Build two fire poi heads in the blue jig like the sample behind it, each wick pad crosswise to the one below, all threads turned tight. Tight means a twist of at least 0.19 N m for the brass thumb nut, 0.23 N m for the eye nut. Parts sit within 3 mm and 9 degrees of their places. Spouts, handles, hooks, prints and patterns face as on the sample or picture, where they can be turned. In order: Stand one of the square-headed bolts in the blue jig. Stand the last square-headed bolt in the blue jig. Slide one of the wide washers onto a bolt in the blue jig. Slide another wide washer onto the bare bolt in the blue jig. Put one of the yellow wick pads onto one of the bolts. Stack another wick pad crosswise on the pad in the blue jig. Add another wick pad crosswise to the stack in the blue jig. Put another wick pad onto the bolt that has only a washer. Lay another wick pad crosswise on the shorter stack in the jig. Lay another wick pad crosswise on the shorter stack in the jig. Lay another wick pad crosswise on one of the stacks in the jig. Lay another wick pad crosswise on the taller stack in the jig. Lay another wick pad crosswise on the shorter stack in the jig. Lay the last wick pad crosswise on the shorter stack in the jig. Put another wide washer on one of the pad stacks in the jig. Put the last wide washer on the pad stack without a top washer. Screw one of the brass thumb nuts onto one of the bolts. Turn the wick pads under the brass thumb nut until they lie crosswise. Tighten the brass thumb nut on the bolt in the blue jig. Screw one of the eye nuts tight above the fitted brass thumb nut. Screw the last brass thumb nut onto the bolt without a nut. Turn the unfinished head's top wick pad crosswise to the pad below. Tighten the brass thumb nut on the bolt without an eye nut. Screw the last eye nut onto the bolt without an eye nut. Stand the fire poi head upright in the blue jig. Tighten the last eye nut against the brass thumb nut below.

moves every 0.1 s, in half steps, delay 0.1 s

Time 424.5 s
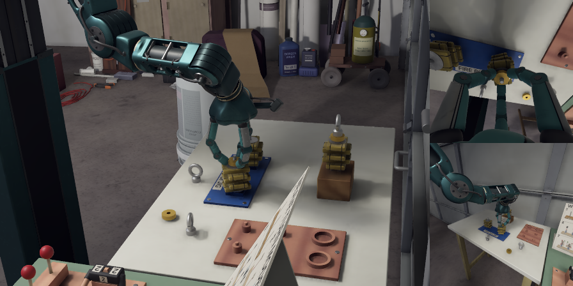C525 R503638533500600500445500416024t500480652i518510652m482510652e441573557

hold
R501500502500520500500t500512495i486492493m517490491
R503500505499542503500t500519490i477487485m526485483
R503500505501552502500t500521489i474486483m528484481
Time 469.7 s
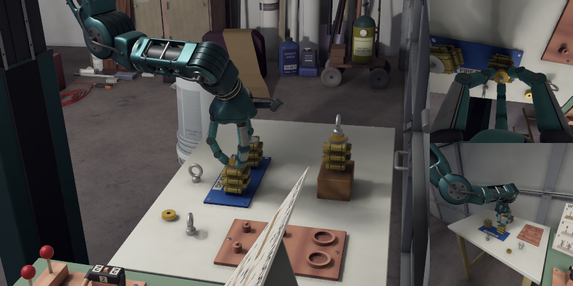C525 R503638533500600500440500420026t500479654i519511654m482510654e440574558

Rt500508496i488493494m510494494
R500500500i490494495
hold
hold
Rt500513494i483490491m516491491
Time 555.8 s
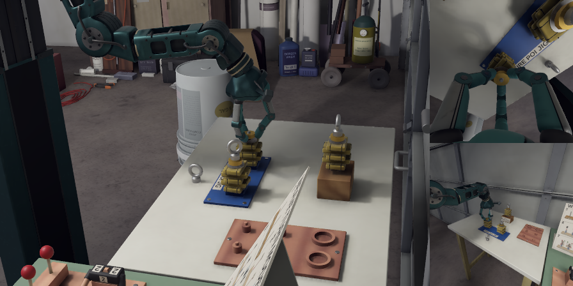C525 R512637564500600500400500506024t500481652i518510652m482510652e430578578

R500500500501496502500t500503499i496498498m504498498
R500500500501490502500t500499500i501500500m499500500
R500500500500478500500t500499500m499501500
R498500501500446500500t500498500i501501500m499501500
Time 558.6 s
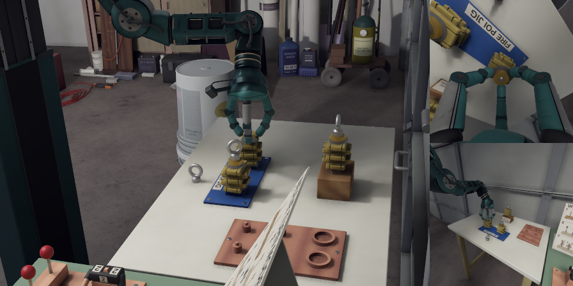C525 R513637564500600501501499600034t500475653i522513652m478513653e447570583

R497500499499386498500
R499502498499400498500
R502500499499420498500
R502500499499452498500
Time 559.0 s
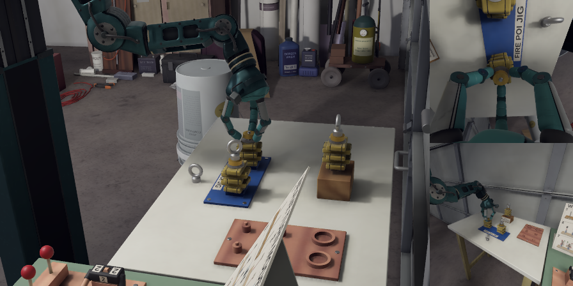C525 R512637564500600500429499570034t500475653i522513652m478513653e434576581

hold
hold
R498500501500500500500
hold
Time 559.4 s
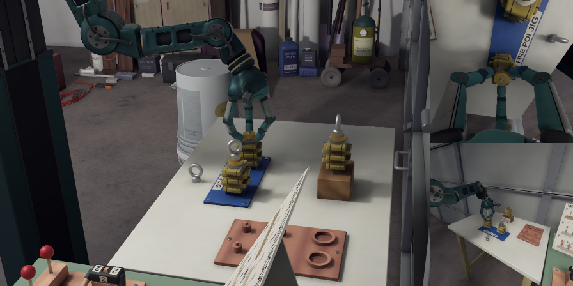C525 R513637564500600500416500554034t500475653i522513652m478513653e432577581

Rt500502500i499499500m502499500
Rt500505500i496498500m504497500
Rt500505500
Rt500505500i496498500m505497500
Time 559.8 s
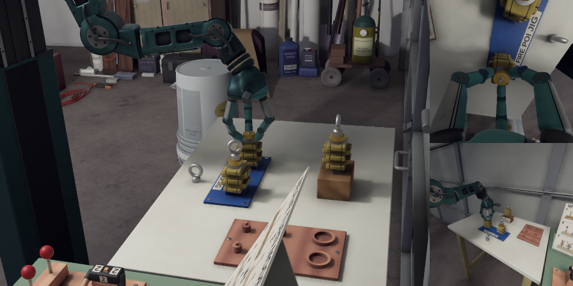C525 R512637564500600500416500554029t500478653i520512652m481511653e432577581

Rt500499500i496498500m502499500
Rt500504498i497498498m504498498
Rt500508496i492495496m509495495
Rt500513494i487493493m514492492
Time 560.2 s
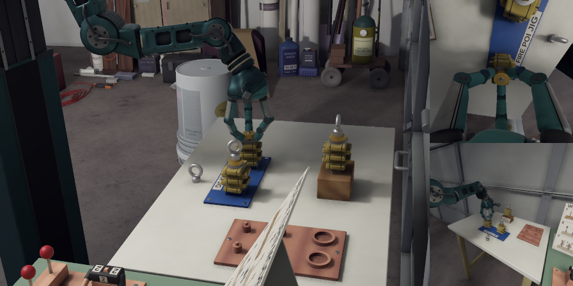C525 R512637564500600500416500554026t500478653i518511653m482510653e432577581

R500500500500502500500t500512495
R500500500501524502500
R500500500501552502500t500510496
R498500501501582502500
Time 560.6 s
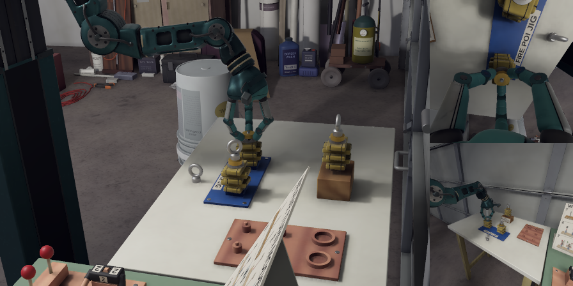C525 R512638564500600500419500559023t500480652i518510652m483510652e432577581

R499500503500604500500
R501500502498618501500
R503500501498620501500
R503500501500620500500
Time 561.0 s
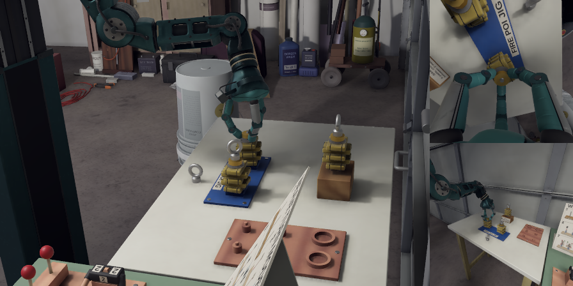C525 R512638564500600501488499599024t500480652i518510652m483510652e446571583

R503500501501620502500
R500500500501620502500
R499500498500620500500
R499500498500620500500
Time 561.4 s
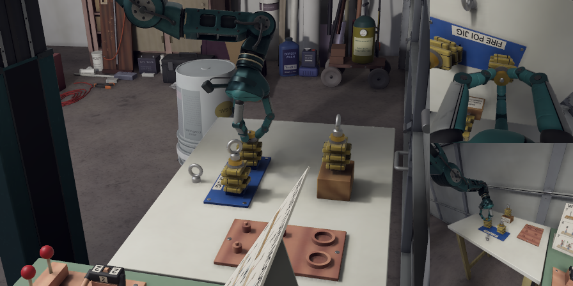C525 R512638565500600501560499580023t500480652i518510652m483510652e459562581

R499500498500618500500
R499500498502620499500
R499500498502620499500
R499500498503620501500
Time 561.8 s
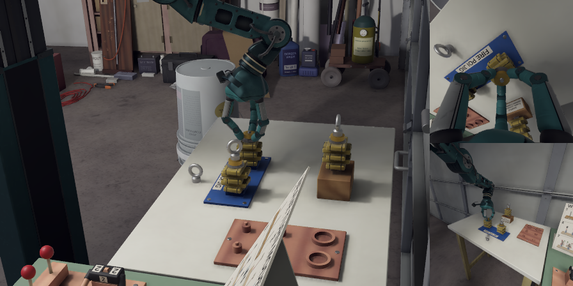C525 R512638565501600500600499505023t500480652i518510652m483510652e472548574

R500500500503620501500
R500500500501620502500
R498500501501618502500
R498500501503618501500
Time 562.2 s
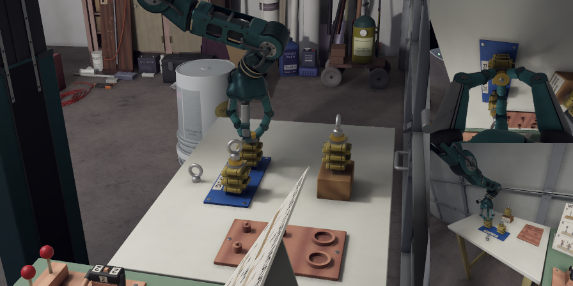C525 R513638564500600499568499427024t500480652i518510652m483510652e466554567

R498500501502620499500
R498500501500620500500
R497500499500620500500
R498500501500620500500
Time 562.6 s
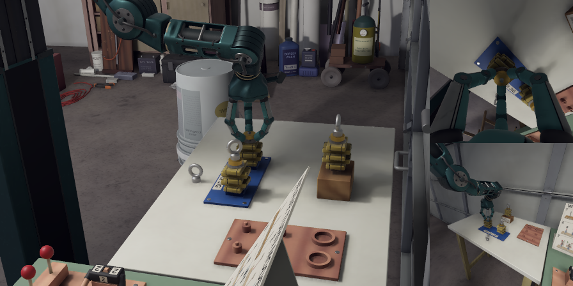C525 R513638564500600500488500401024t500480652i518510652m483510652e449567568

R498500501500620500500
R498500501500618500500
R498500501498614501500
R498500501498600501500
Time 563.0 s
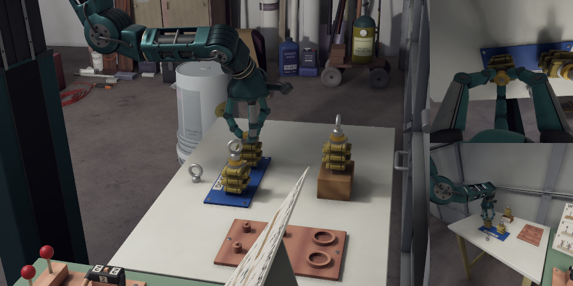C525 R512638564499600501416500446023t500480652i518510652m483510652e435575574

R500500500497584499500
R500500500497554499500
R501500502500524500500
hold
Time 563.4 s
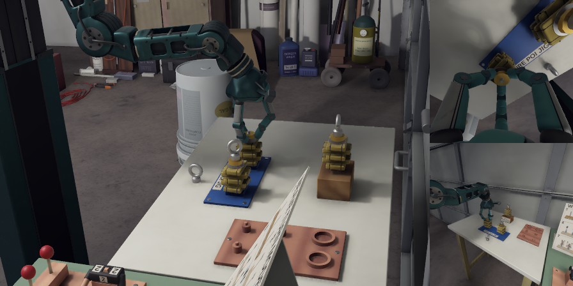C525 R512638564500600500400500503023t500480652i518510652m483510652e430578578

hold
R500500500498498501500t500509496i489493494m512493494
R498500501498494501500t500504499i495497498m505497498
R498500501500488500500t500499500i501500500m499500500
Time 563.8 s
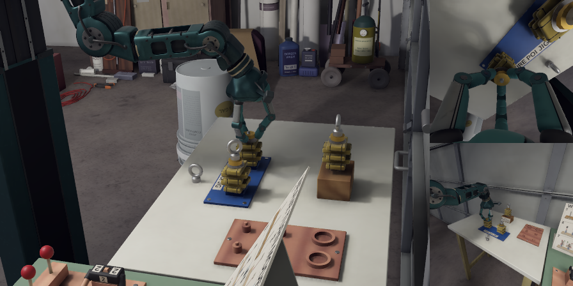C525 R512638564500600501400500505023t500480652i518510652m483510652e430578578

R500500500500478500500t500499500
R499500498501448502500t500498500i501501500m499501500
R499500498501416502500t500498500i502501500m498501500
R499500498502396499500t500498500
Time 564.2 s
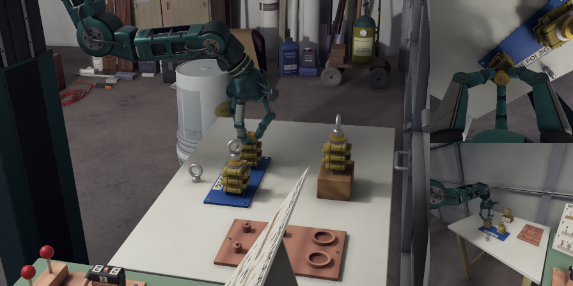C525 R512638565499600500401499485027t500478652i519511652m481511652e431577577

R502500499502386499500
R502500499502384499500m499501500
R502498499502384499500
R502498499502384499500t500499500m499501500
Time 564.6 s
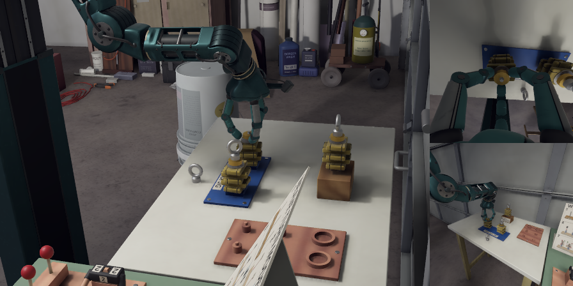C525 R512638564499600500451500413031t500476653i521512652m479512652e444571570

R502498499502384499500i501500500
R502500499499384498500
R501500502499384498500
R501498502500386500500
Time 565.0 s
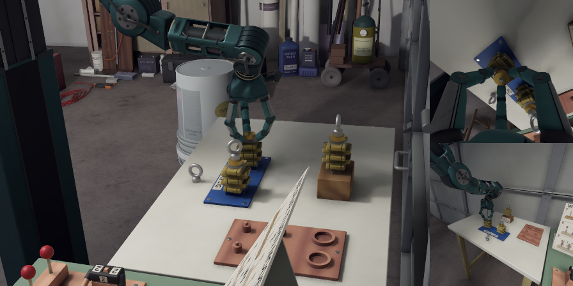C525 R512638564500600500523500403033t500475653i521512652m479512653e456563567

R501498502500386500500
R498498501500384500500
R499500503500384500500
R499500503498384501500e518486536
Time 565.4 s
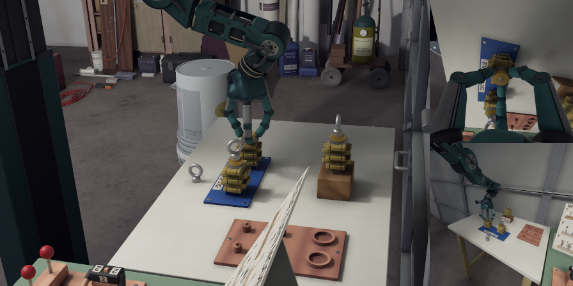C525 R512638564501600500588499452033t500475653i522512652m479512653e471549568

R498500501498384501500
R496500502498384501500
R496500502498386501500
R498500501498386501500
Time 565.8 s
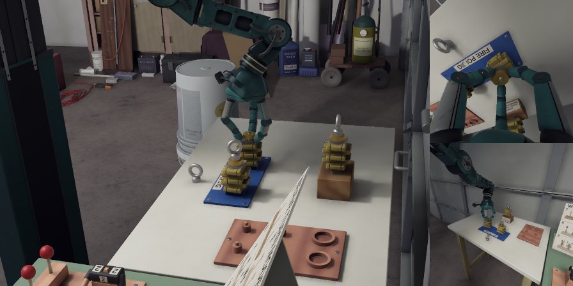C525 R513638564501600501594499534033t500475653i522512652m479512653e468553577

R500500500498386501500
R498500501500384500500
R497502499500384500500
R497500499500386500500
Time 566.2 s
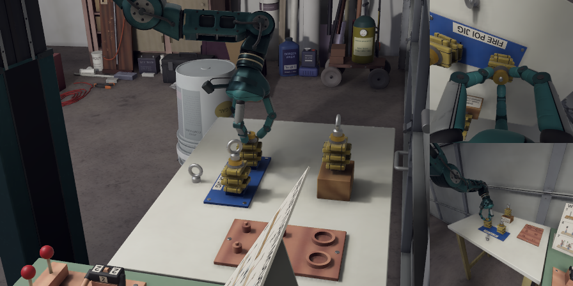C525 R513638565500600501537499593033t500475653i522512652m479512653e455566582

R497500499500384500500
R498500501500384500500
R497502499499386498500
R499500498499400498500
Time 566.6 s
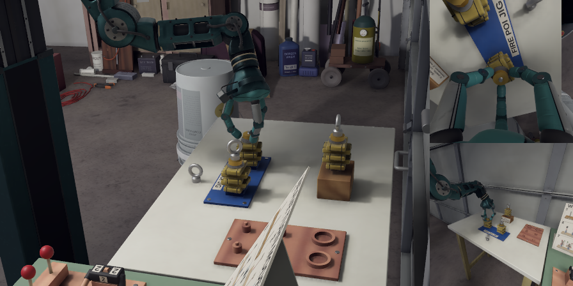C525 R512638565499600501446499584033t500475653i522512652m479512653e436576582

R499500498499420498500
R502500499501452497500
R502500499502480499500
R500500500
